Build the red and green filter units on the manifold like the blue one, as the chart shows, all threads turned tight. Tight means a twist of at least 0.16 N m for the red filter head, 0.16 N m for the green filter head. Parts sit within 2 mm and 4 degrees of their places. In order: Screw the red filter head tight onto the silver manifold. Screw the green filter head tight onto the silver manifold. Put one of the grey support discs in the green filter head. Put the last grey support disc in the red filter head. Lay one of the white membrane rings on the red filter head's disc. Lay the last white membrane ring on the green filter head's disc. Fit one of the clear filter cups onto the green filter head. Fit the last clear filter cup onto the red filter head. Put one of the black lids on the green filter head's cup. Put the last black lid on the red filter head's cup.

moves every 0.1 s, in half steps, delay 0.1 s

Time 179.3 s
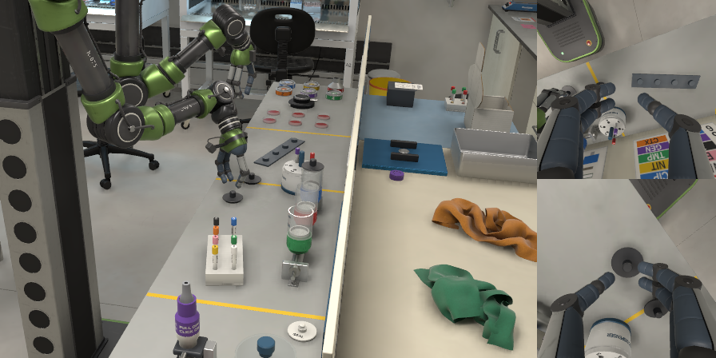C526 R481686632500600500432500573031t500476645i512523647m488523647e416626577 L484642696500600501555499584029t500524646i512477646m488478646e405631656

R500534500t500503499i500497499m500497499
R500542500t500510497i500492498m500492498
R499542499t500497502i500502501m500502501
R499534499
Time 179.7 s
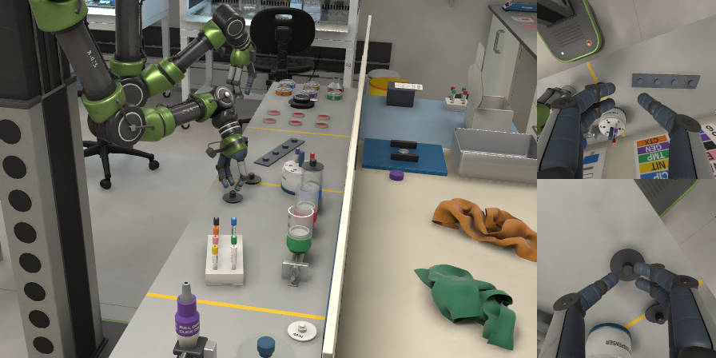C526 R481691632500600500432500573019t500482643i512518645m488518645e416625577 L484642696500600501555499584029t500524646i512477646m488478646e405631656

hold
R499510499
hold
R497500497
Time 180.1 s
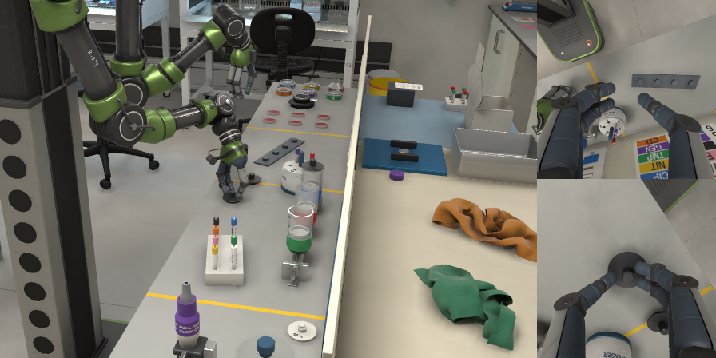C526 R481695632500600500432500573025t500479646i512520646m488520646e417625578 L484642696500600501555499584029t500524646i512477646m488478646e405631656

hold
hold
Rt500505500i500495500m500496500
hold
Rt500505500i500495500m500495500
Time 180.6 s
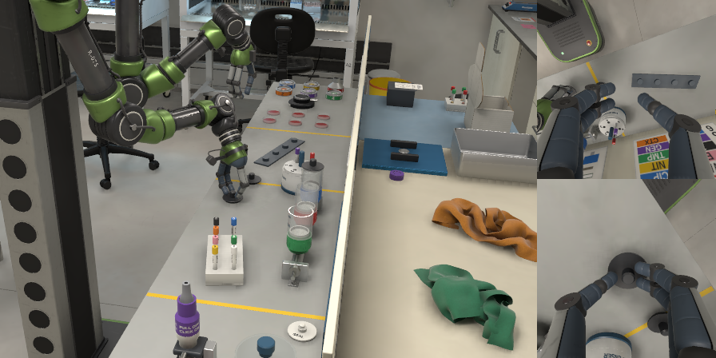C526 R481695632500600500432500573021t500481646i512518647m488519646e416625578 L484642696500600501555499584029t500524646i512477646m488478646e405631656

Rt500505500i500495500m500495500
Rt500505500i500495500m500495500
Rt500505500i500495500m500495500
Rt500501500i500499500m500499500
Rt500505497i500496498m500497498
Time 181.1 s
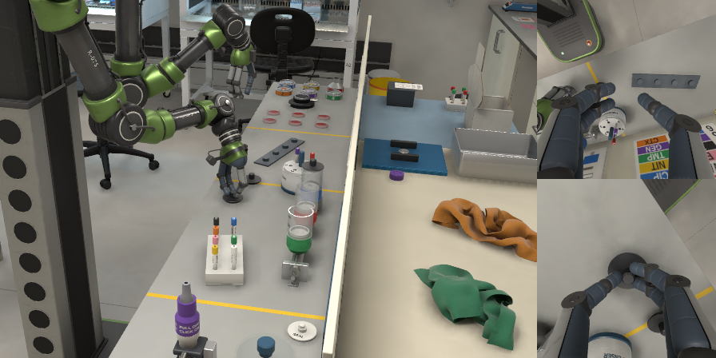C526 R481695632500600500432500573010t500486646i512513647m488514647e416625578 L484642696500600501555499584029t500524646i512477646m488478646e405631656

Rt500510495i500493497m500493497
Rt500513494i500490496m500490496
hold
hold
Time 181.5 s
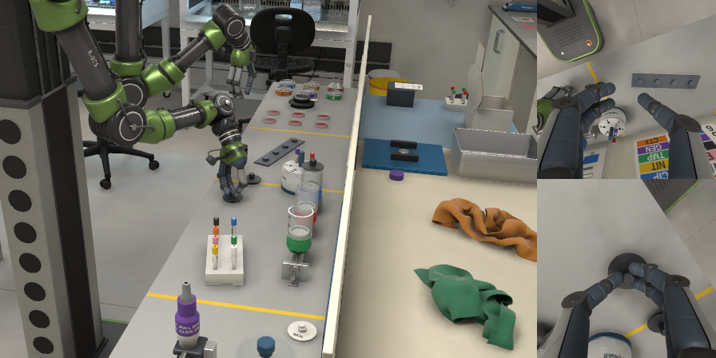C526 R481695632500600500432500573007t500488645i512511646m488513646e416625578 L484642696500600501555499584029t500524646i512477646m488478646e405631656

hold
R499498499m500490496
hold
hold
R499492499
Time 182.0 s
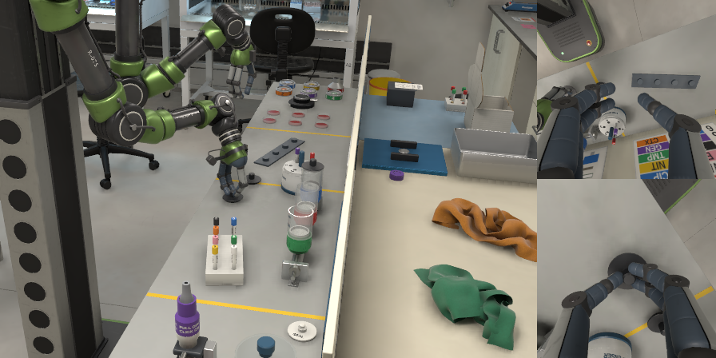C526 R481695632500600500432500573007t500488645i512511646m488513646e416625578 L484642696500600501555499584029t500524646i512477646m488478646e405631656

R499484499
R499464496
R503438489
R512414475
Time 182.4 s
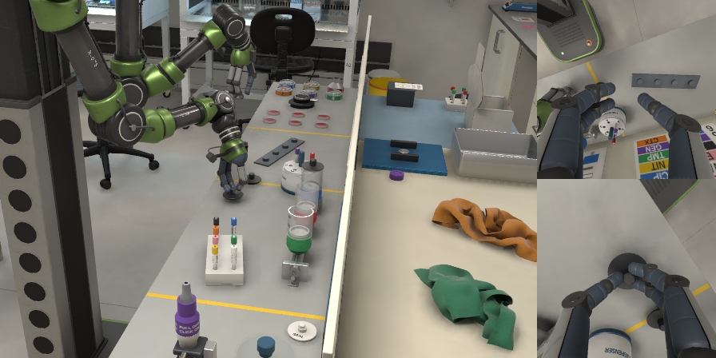C526 R481692632500600500432500573007t500488645i512511646m488513646e416625577 L484642696500600501555499584029t500524646i512477646m488478646e405631656

R523398455
R533396434
R543402416
R550412403
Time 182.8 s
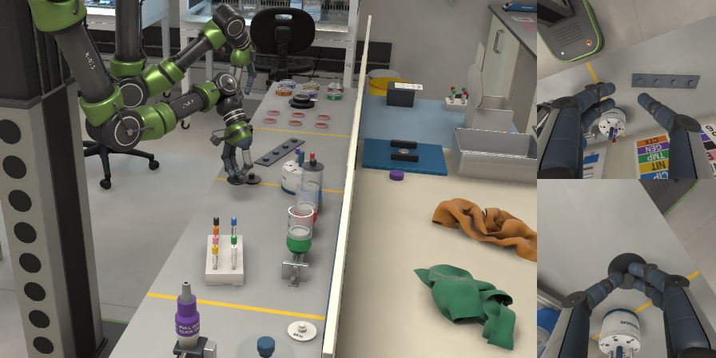C526 R485676624500600500432500573007t500488645i512511646m488513646e416627574 L484642696500600500555499584029t500524646i512477646m488478646e405631656

R555422396
R556430389
R558436387
R561442385
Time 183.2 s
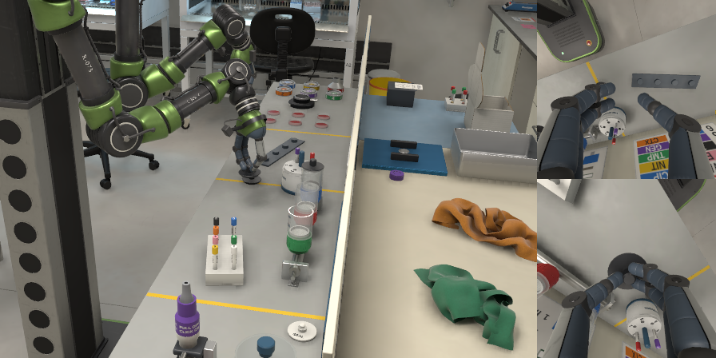C526 R494664608500600500432500573007t500488645i512511646m488513646e417628568 L484642696500600500555499584029t500524646i512477646m488478646e405631656

R562448383
R562452380
R562454380
R562456380
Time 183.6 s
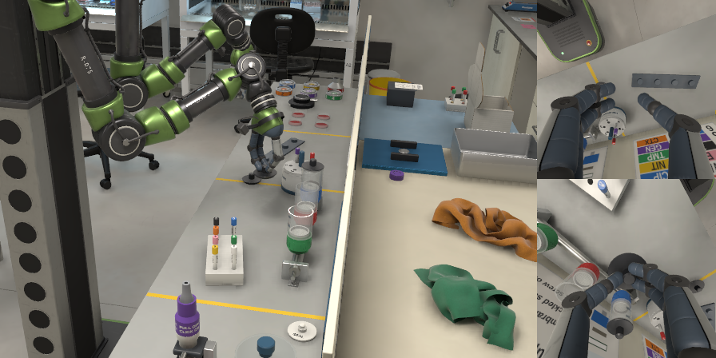C526 R505656589500600500432499573007t500488645i512511646m488513646e420627564 L484642696500600500555499584029t500524646i512477646m488478646e405631656

R563460379
R563462379
R563462379500502500500
R561464385
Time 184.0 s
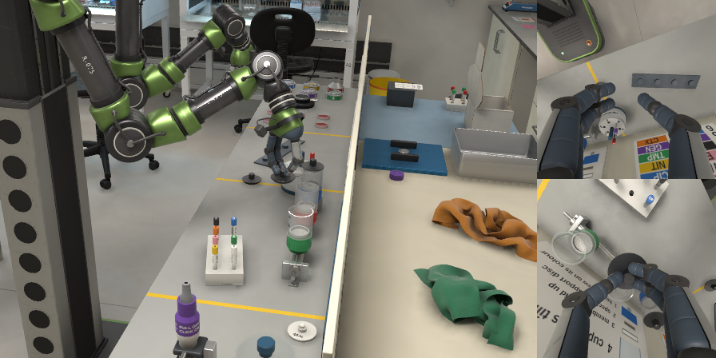C526 R515649570500600500432499573007t500488645i512511646m488513646e426626560 L484642696500600501555499584029t500524646i512477646m488478646e405631656

R553466394t500510496i500491496
R543472413
R530480437
R517488461
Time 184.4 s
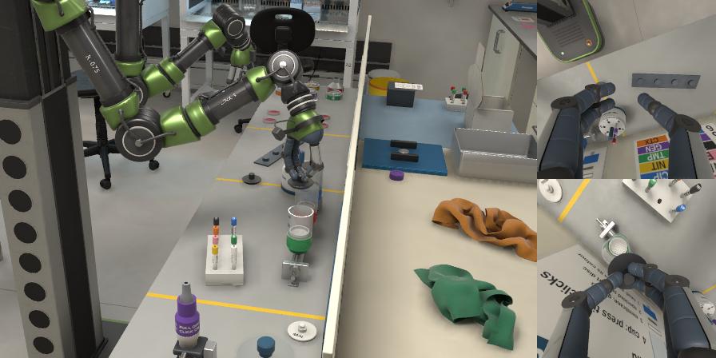C526 R524644553499600501433499574007t500488645i512511646m488513646e434623556 L484642696500600501555499584029t500524646i512477646m488478646e405631656

R509492480
hold
hold
hold
R494506497
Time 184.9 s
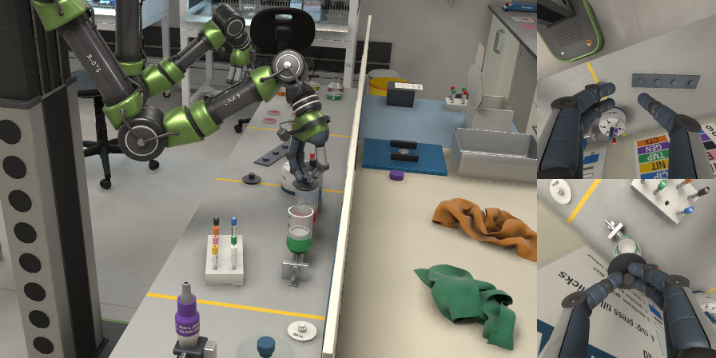C526 R526643550500600500433499574007t500488645i512511646m488513646e436622554 L484642696500600501555499584029t500524646i512477646m488478646e405631656

R492516494
R489536491499500499500
R487554490
R489562491
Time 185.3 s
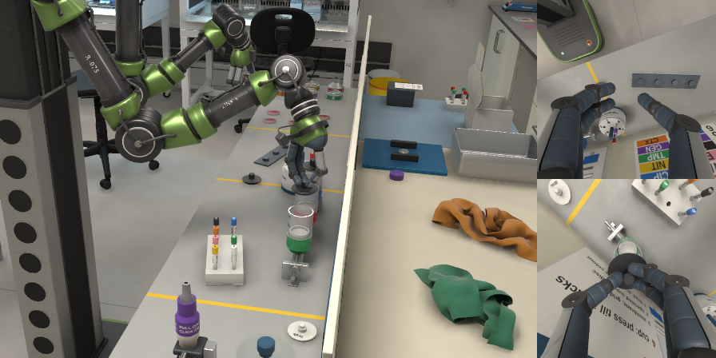C526 R525647549500600500433500574007t500488645i512511646m488513646e435623554 L484642696500600501555499584029t500524646i512477646m488478646e405631656

R492560494
R494548497
R496538499
R497528500
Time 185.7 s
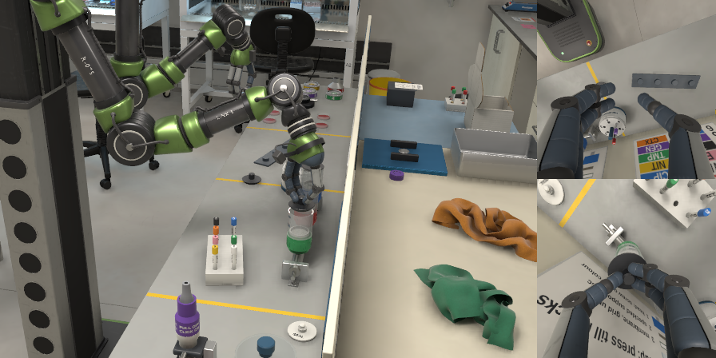C526 R525656548500600500433500574007t500488645i512511646m488513646e430625553 L484642696500600501555499584029t500524646i512477646m488478646e405631656

R497524500
R497520500
R497520500
hold
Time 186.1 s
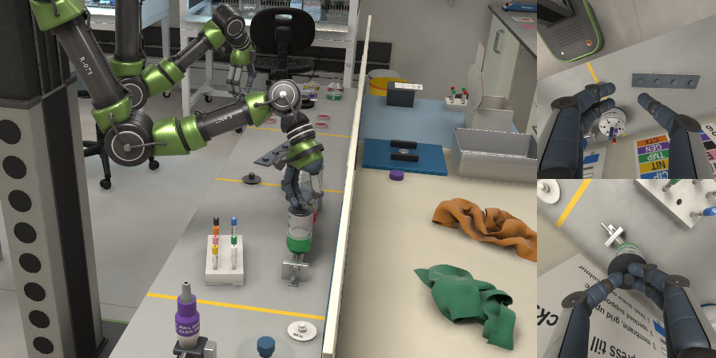C526 R524659548500600500433500574007t500488644i512511646m488513646e429625553 L483642696500600501555499584029t500524646i512477646m488478646e405631656

R499514499
hold
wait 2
R497506500t500505499i500496499m500495499 L503504489
R497502500t500499500i500500501m500500501 L506510475500502500500
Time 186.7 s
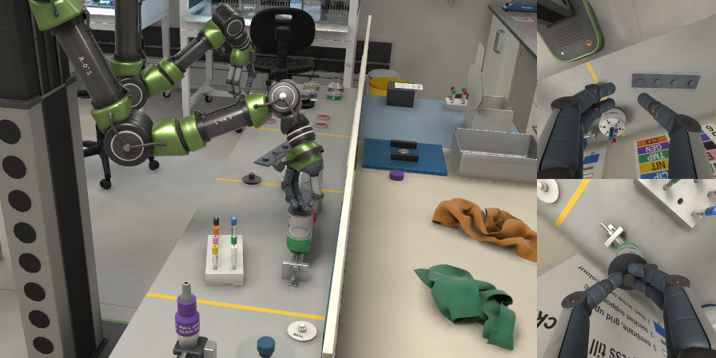C526 R525660548501600500433501574006t500488644i512510645m488512645e429625553 L483642696500600501555499584029t500524646i512477646m488478646e405631656

R497500500t500499500i500501500m500501500 L513524451500508500500
R499498499 L519536431500512500500
Rt500499500i500501500m500501500 L525554411500516500500
R497494500t500498500i500503500m500502500 L528572400500518500500
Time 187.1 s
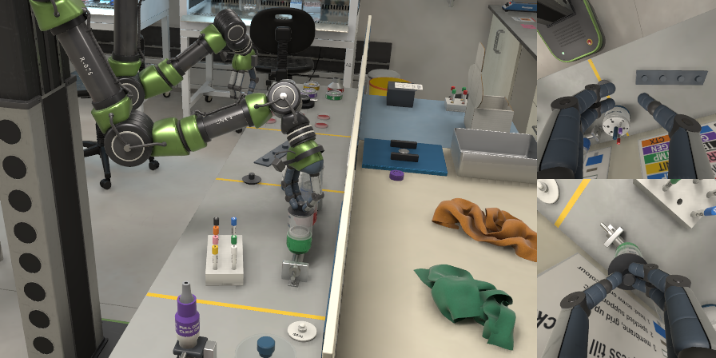C526 R524660548500600500433500574009t500487645i512512645m488514646e429625553 L486645690500600501557499582029t500524646i512477646m488478646e402631656

R497486500t500493500i500507500m500506500 L528588400499520499500
R497474500i500509500m500507500 L525602405499520499500
R494458494t500495501i500506501m500504501 L521614418499520499500
R487448484500498500500i500502501m500501501 L516624434499520499500
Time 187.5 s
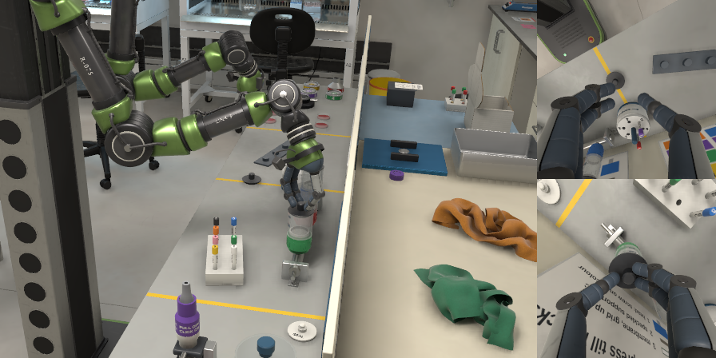C526 R524658548500600500433500574020t500481645i512518646m488519646e429625553 L491658674500600501566499575029t500524646i512477646m488478646e397630659

R471454462 L510622453499520499500
R451468436500496500500m500499500 L506614469499518499500
R433490412500496500500 L503588483499512499500
R425506397500494500500 L499562490499508499500
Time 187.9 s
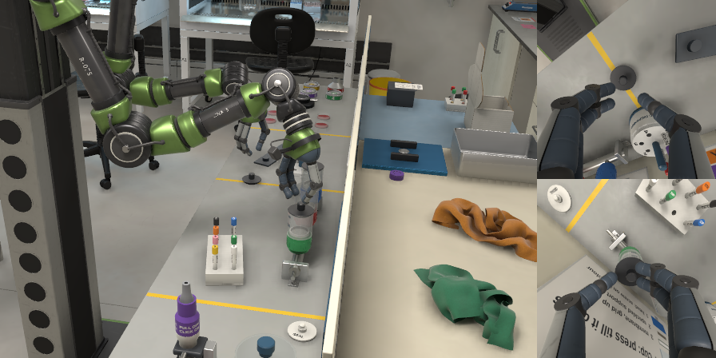C526 R521651543500600500432500573024t500479646i512520646m488520647e428626552 L493678665500600501574499568029t500524646i512477646m488478646e394630661

R423518399 L499532496
R430522409500496500500
R446518430 L499504501500502500500
R464512452 L499502501
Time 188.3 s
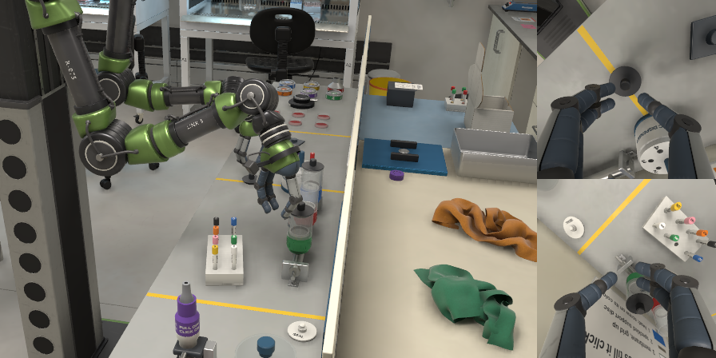C526 R509653527500600500430500571024t500479646i512520646m488520647e417629548 L493686664501600500576499565029t500524646i512477646m488478646e394630661

R480506474
hold
hold
hold
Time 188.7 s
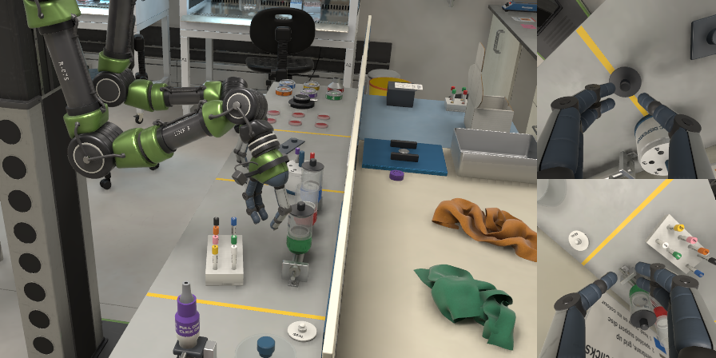C526 R505654521500600500430500571024t500479646i512520646m488520647e413630547 L493686664500600500576499565029t500524646i512477646m488478646e394630661

R497500500500498500500
hold
L499498501
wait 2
L499508501t500497499i500501500m500501500
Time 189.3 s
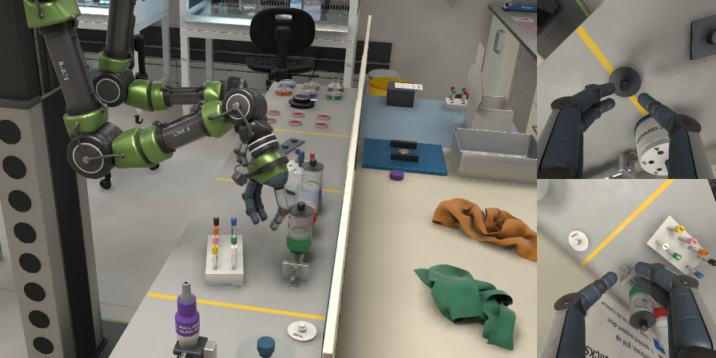C526 R505655521500600500429500570024t500479646i512520646m488520647e413630547 L493686664500600500576499565029t500524646i512477646m488478646e394630661

L499520501t500490497i500506498m500506498
R497498500 L497538503499500501500t500497499i500502500m500502500
L496548501t500491497i500507498m500507498
L497546500t500504501i500499501m500499501
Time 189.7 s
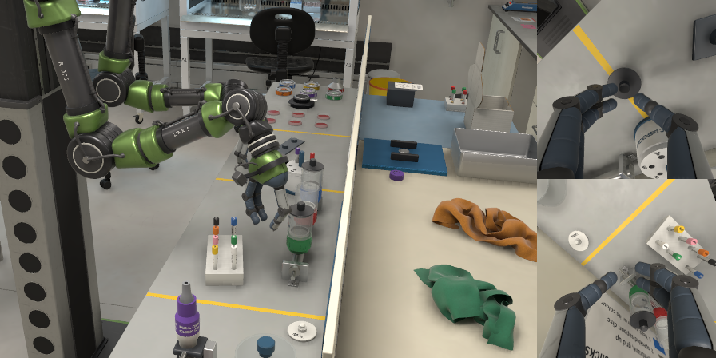C526 R505655521500600500429500570024t500479646i512520646m488520647e413630547 L494689664500600500576500565020t500518644i512480646m488481645e394630661

L497536500t500505502
L500522500t500506502
hold
hold
